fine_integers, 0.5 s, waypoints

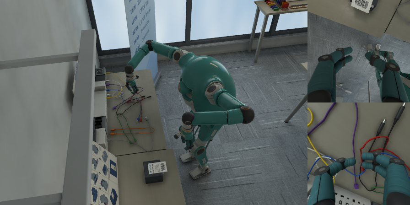R 436 -380 812, 0 -1 -100, -41 91 -1, 11, tips 0 -15 129, 12 14 130, -12 14 130. L 361 404 986, 1 -5 -100, 1 -100 5, 30, tips 0 24 145, 12 -23 146, -12 -23 146. Base. Camera 884 1300 2312, -26 -68 -69, -92 39 -5
43589,-37980,81219,6513,-30692,149,1140,0,-1471,12891,1152,1381,13028,-1151,1376,12996,36072,40444,98577,30900,102,109,3008,0,2429,14537,1151,-2285,14649,-1152,-2292,14635,0,0,0

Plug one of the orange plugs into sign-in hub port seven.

42751,-38512,81249,7202,-30474,99,1049,0,-1481,13010,1151,1281,13028,-1152,1276,12996,36102,40450,98562,30909,101,100,3001,0,2409,14533,1152,-2294,14643,-1152,-2362,14625,15,-17,3
